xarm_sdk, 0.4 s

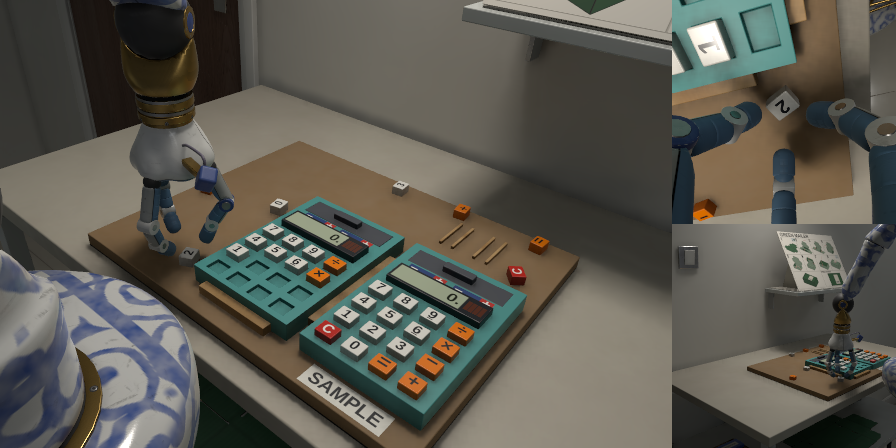R 350 167 856, 0 -1 -100, -72 70 -1, 38, tips 0 -27 147, 24 13 146, -23 14 146. Base. Camera 17 -328 1252, 66 51 -55, 64 -77 5
arm.set_servo_cartesian([350.1, 166.6, 856.3, -179.7, -0.6, -134.2])
arm.set_gripper_position(229)
arm.move_thumb(0.0, -27.1, 146.6)
arm.move_index(23.6, 13.5, 146.4)
arm.move_middle(-23.5, 13.5, 146.4)
base.move(0.0, 0.0, 0.0)

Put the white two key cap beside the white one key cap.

arm.set_servo_cartesian([351.6, 167.1, 839.5, -179.7, -0.6, -134.6])
arm.set_gripper_position(227)
arm.move_index(23.7, 13.5, 146.4)
arm.move_middle(-23.6, 13.5, 146.4)
base.move(0.0, 0.1, 0.0)
